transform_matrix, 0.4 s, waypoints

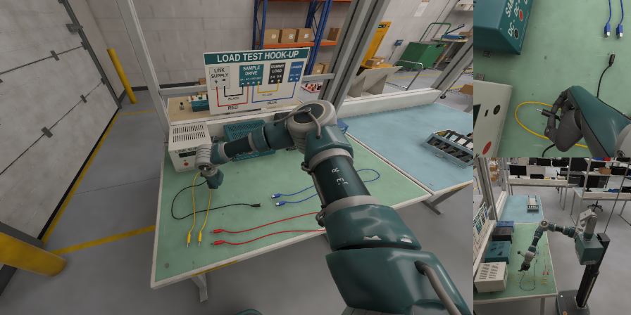R 618 -22 57, 49 50 -71, -17 -75 -64, 0, tips 18 36 105, 19 57 107, 7 45 63, -10 43 56, -22 42 51. Base. Head -16 42. Camera 135 -25 606, 71 -20 -67, -27 -96 0
matrix: 0.851 -0.174 0.495 0.618 -0.441 -0.749 0.495 -0.022 0.285 -0.640 -0.714 0.057; gripper: 0.000; thumb: 0.018 0.036 0.105; index: 0.019 0.057 0.107; middle: 0.007 0.045 0.063; ring: -0.010 0.043 0.056; little: -0.022 0.042 0.051
base: 0.000 0.000 0.000
head: -0.277 0.734

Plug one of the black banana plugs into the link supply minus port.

matrix: 0.926 -0.020 0.377 0.672 -0.281 -0.702 0.655 -0.007 0.252 -0.712 -0.655 0.045; gripper: 0.001; thumb: 0.021 0.059 0.091; index: 0.024 0.035 0.091; ring: -0.011 0.042 0.056
